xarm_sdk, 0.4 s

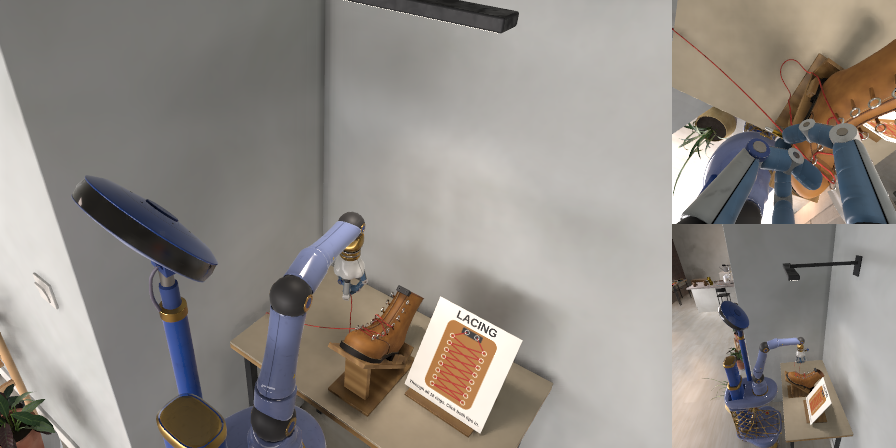R 472 85 1068, 0 0 -100, -1 -100 0, 13, tips 0 27 99, 8 3 133, -8 3 133. Base. Camera -517 -618 2174, 65 50 -57, 62 -79 2
arm.set_servo_cartesian([471.9, 85.1, 1068.0, 179.9, 0.3, -0.3])
arm.set_gripper_position(78)
arm.move_thumb(0.0, 27.2, 99.3)
arm.move_index(7.9, 2.8, 132.6)
arm.move_middle(-7.6, 2.7, 132.5)
base.move(0.0, 0.0, 0.0)

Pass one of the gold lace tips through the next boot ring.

arm.set_servo_cartesian([480.3, 66.3, 1052.8, 179.9, 0.3, -0.3])
arm.set_gripper_position(0)
arm.move_index(2.9, 2.2, 129.6)
arm.move_middle(-2.1, 1.7, 129.5)
base.move(0.0, 0.1, 0.0)
